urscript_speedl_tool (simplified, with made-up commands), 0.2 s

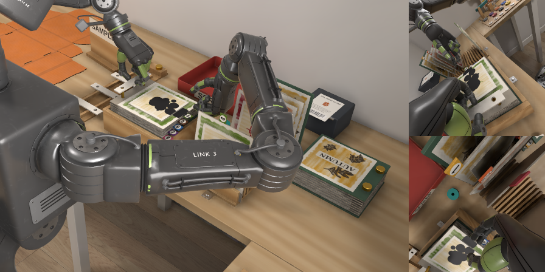R 34 702 1048, -74 47 48, 39 88 -26, 24, tips 15 27 124, 23 66 126, 6 66 125, -10 40 66, -22 39 60. L -136 736 1151, 1 100 0, -80 1 60, 9, tips 18 -30 107, 18 -62 109, 7 -45 63, -10 -43 56, -22 -42 51. Base. Camera 1632, 4 62 79, 100 -7 0

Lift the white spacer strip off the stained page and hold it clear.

right: speedl(in_tool([0.000, 0.000, 0.000, 0.00, 0.00, 0.00]), a=5)
right: rq_move(191)
right: set_thumb([0.000, 0.000, 0.000])
right: set_index([0.000, 0.000, 0.000])
right: set_middle([0.000, 0.000, 0.000])
right: set_ring([0.000, 0.000, 0.000])
right: set_little([0.000, 0.000, 0.000])
left: speedl(in_tool([-0.001, -0.001, -0.008, 0.00, 0.00, 0.00]), a=5)
left: rq_move(255)
left: set_thumb([0.000, 0.000, 0.000])
left: set_index([0.000, 0.000, 0.000])
left: set_middle([0.000, 0.000, 0.000])
left: set_ring([0.000, 0.000, 0.000])
left: set_little([0.000, 0.000, 0.000])
set_base([0.000, 0.000, 0.00])
